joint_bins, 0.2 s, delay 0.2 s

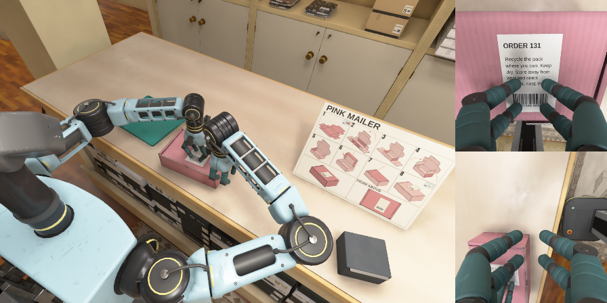R joints 92 53 -72 120 -87 103 67, 421 -178 1070, 14 0 -99, -99 0 -14, 20, tips 19 -18 131, 19 18 131, -19 17 131, -19 -18 131. L joints 90 6 -85 70 -92 95 -27, 509 -21 991, 0 0 -100, 0 -100 0, 25, tips 19 21 131, 19 -20 131, -19 -20 131, -19 20 131. Torso joints 693. Base. Camera 9 -379 1701, 60 28 -75, 45 -89 2

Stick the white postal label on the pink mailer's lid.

128 128 128 127 128 128 127 46 128 128 128 128 128 128 128 128 128 128 128 128 128 127 128 127 128 128 127 54 128 128 128 128 129 128 128 128 128 128 128 128 128 128 128 128
